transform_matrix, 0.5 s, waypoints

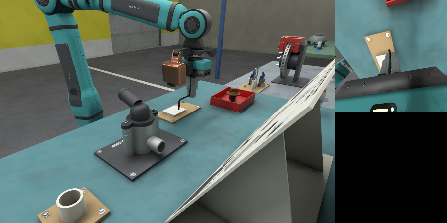R 424 258 915, -2 0 -100, 96 28 -2, 4. Camera 958 -187 1165, -76 49 -42, 55 84 0
matrix: -0.283 0.959 -0.017 0.424 0.959 0.283 -0.005 0.258 0.001 -0.018 -1.000 0.915; gripper: 0.004

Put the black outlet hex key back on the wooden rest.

matrix: -0.283 0.959 -0.010 0.416 0.959 0.283 0.029 0.253 0.030 -0.001 -1.000 0.888; gripper: 0.000
